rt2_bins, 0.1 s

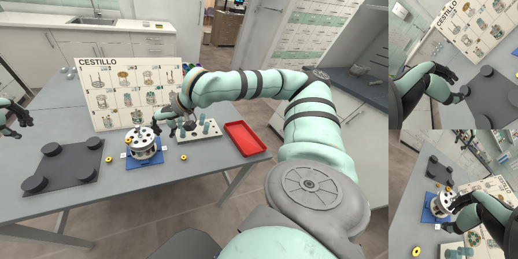R 418 -182 160, -1 0 -100, 81 59 -1, 29, tips 13 19 104, 20 60 105, 5 60 105. L 588 133 202, 0 1 -100, -94 34 0, 29, tips 12 -19 104, 20 -61 105, 5 -61 105. Base. Camera 142 -53 492, 51 -47 -72, -60 -80 9

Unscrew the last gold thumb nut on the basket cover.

0 137 144 131 128 128 104 163 128 128 128 128 128 128 128 128 128 128 128 128 128 128 128 161 128 128 128 128 128 128 128 128 128 128 128 128
